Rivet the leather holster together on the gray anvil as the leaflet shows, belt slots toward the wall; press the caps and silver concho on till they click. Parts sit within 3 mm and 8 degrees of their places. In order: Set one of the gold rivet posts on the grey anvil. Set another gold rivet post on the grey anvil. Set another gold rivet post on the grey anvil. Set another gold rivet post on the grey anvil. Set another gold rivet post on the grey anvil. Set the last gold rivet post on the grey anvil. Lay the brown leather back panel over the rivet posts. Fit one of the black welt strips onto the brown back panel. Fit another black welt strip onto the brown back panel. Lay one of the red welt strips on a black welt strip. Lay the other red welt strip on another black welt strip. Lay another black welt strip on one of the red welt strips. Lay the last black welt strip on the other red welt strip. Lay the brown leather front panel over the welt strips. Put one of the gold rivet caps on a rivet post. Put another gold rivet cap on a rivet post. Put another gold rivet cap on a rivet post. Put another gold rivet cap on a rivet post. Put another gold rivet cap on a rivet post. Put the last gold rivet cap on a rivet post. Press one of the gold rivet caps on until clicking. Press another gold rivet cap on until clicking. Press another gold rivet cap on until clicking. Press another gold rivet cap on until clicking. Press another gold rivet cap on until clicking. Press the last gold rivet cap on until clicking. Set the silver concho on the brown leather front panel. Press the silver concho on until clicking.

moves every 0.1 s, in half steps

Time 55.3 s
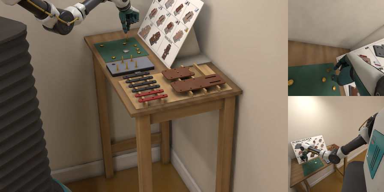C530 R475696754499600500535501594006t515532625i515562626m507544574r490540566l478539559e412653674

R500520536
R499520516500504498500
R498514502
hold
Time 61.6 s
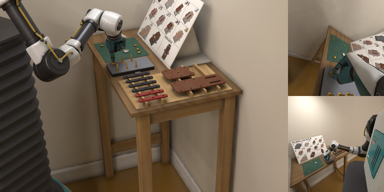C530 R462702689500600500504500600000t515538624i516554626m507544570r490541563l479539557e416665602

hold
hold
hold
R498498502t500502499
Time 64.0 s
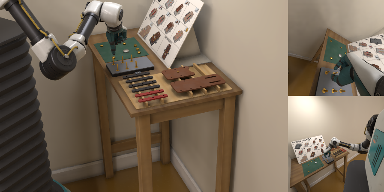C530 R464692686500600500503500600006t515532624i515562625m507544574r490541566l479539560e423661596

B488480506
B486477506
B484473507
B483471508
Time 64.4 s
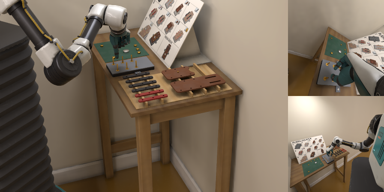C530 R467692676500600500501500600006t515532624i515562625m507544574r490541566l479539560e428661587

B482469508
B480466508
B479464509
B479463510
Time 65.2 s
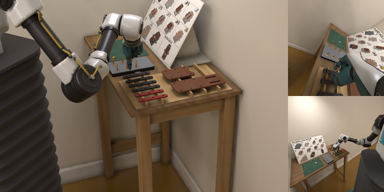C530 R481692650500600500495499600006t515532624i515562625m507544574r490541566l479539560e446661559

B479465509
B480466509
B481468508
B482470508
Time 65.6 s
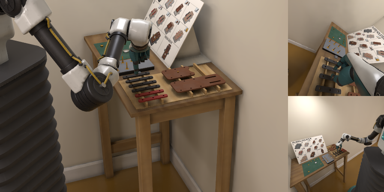C530 R487692638500600501493499600006t515532624i515562625m507544574r490541566l479539560e454661546

B485473507
B487476506
B488480505
B490484504
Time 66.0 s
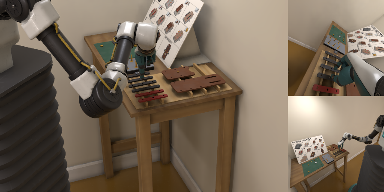C530 R492692630500600501491499600006t515532624i515562625m507544574r490541566l479539560e461662537

B493488503
B495491502
hold
hold
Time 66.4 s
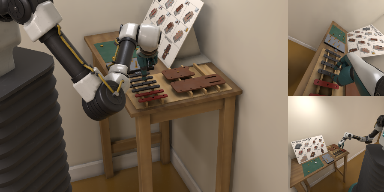C530 R493692627500600501490499600006t515532624i515562625m507544574r490541566l479539560e464662534

hold
hold
hold
hold
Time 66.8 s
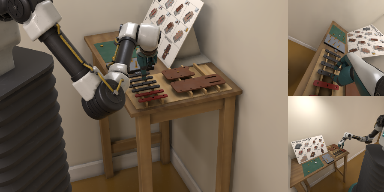C530 R493692628500600500490500600006t515532624i515562625m507544574r490541566l479539560e464661534

hold
Rt500494501i500508502m499500505
Rt499480503i500521503m498504523
Rt500466501i503533501m498526543
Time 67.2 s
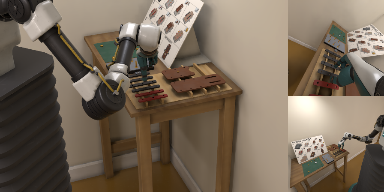C530 R493692628500600500490500600027t515519627i516578628m505545591r490541566l479539560e464661534

Rt500464497i505533497m500551543
Rt501475496i504522496m501556525
Rm501532506
Rt500496499i504504499m501516499
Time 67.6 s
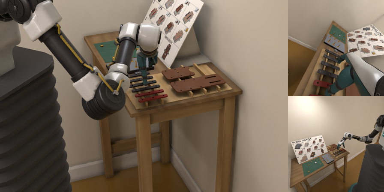C530 R493692628500600500490500600096t515488623i520605624m506601626r490541566l479539560e464661534

hold
R500496502t500504501i502495501m500498500
R509498503500498500500
R521500504t500504501i500496501m500496500
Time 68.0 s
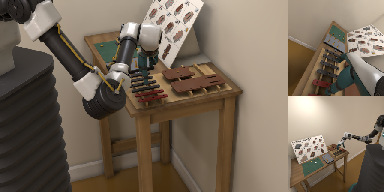C530 R494692628500600500490500599094t515492624i523601625m506601625r490541566l479539560e464661534

R540502507500494500500
R559502512500492500500
R582504514500488500500
R596504516500488500500
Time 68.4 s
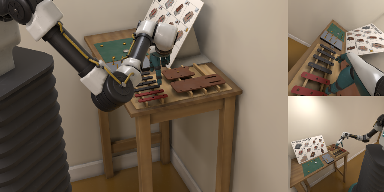C530 R507693630499600500484500599093t515493624i523601626m506601625r490541566l479539560e470658539

R604504516500486498500
R605506518500486498500
R600506517500486498500
R594506516500488498500
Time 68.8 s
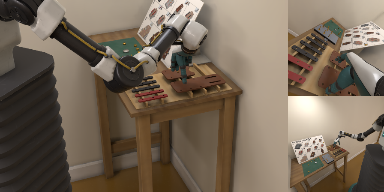C530 R529695633499600500474500597093t515493624i523600626m506601625r490541566l479539560e477653556

R579510512500490498500
R561516510500490498500
R533518504
R512518500
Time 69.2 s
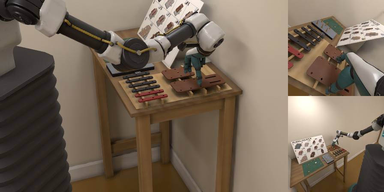C530 R540699635500600500469500595093t515493624i523600626m506601625r490541566l479539560e482645571

hold
hold
R496498499500500500500
R496498499
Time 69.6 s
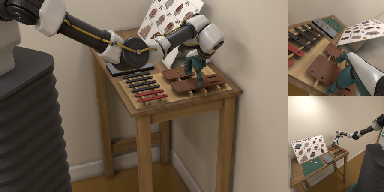C530 R540700634500600500469500595093t515493624i523600626m506601625r490541566l479539560e482645572

hold
R496502499
R496514499
R496522499
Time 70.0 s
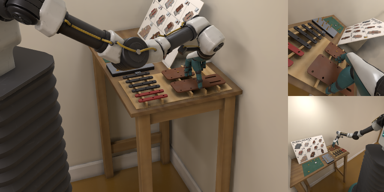C530 R540702634500600500469500595093t515493624i523600626m506601625r490541566l479539560e482645573

R496520499
R496512499
hold
hold
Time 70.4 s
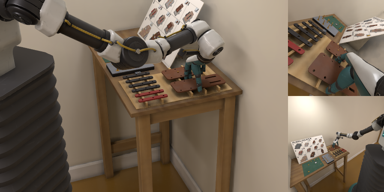C530 R540705634500600500469500595093t515493624i523600626m506601625r490541566l479539560e481645574

hold
hold
hold
R495494497
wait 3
Rt500505500i500496500m500495500
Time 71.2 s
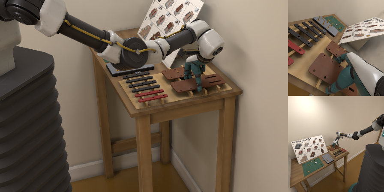C530 R539705634500600500469500595093t515493624i523600626m506601625r490541566l479539560e481645574

hold
Rt500505500i500497500m500495500
Rt500504500i500497500m500495500
Rt500505500i500497500m500495500
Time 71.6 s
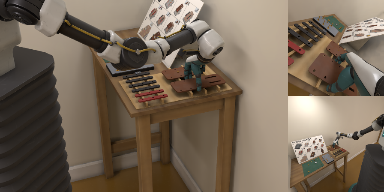C530 R539705634500600500469500595081t515499625i523596626m506594625r490541566l479539560e481645574

Rt500505500i500497500m500495500
Rt500499500i501497500m501500500
Rt500501500i501501500
Rt500510501i500498500m500496500r500500499l500500499
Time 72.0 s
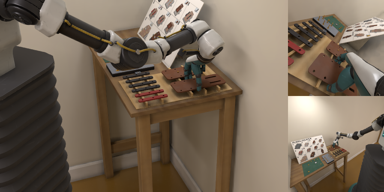C530 R539705634500600500469500595078t515500624i524594626m507593625r490541566l479539560e481645574

Rt501521500i499493500m499491499r500500497l500500497
Rt501526499i499489501m499487499
Rt501524499i499489501m500487499r500500497l501500497
Ri500488501m500486499r500500497
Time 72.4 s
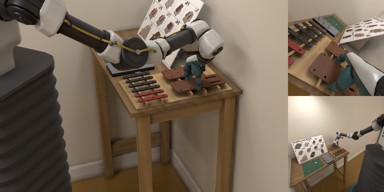C530 R539705634500600500469500595075t516503625i523593626m506593625r490541562l479539556e481645574

Rt500524499l501501498
Rr500500497l500501498
hold
R498490498r500501497l500500498
R496482499
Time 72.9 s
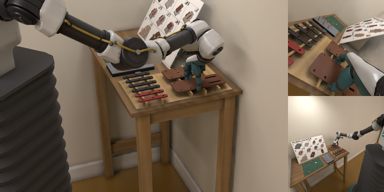C530 R539705634500600500469500595075t515503625i524593626m506593625r490541559l479540553e481645574

R496464499r500501498l500501498
R493446497
R474440503r500501498
R439452511
